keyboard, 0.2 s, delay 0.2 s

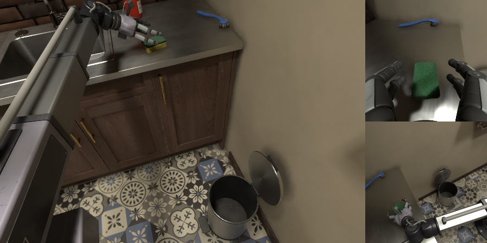R -163 431 869, 71 55 44, 52 0 -85, 92, tips 18 -54 147, 18 54 147, -18 54 147, -18 -54 147. Camera 1410, -5 76 65, 100 7 0

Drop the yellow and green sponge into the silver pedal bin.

> d4 f11 w2 k2 j3
